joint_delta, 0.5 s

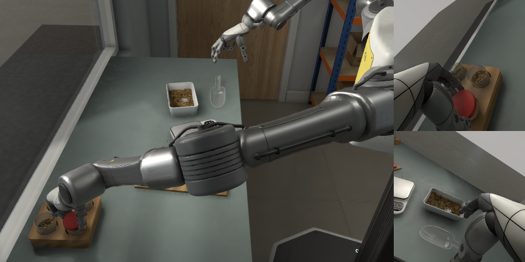R joints 72 92 -94 125 56 -30 55, 577 -356 181, -3 10 -99, 96 29 0, 104, tips 9 -10 133, 26 113 134, 7 113 136, -11 43 72. L joints 75 66 -104 76 98 -18 8, 749 465 72, 1 1 -100, -96 30 0, 51, tips 13 -15 134, 26 -83 135, 7 -83 135, -11 -46 61. Torso joints 726. Base. Camera 210 950 863, 29 -74 -61, -93 -36 0

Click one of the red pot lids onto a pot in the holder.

R500502500502500500500500t500500500i500500500m500500500r500500500 L499502508503510493487503t500501499i500499500m500499500r500501500 B500500500
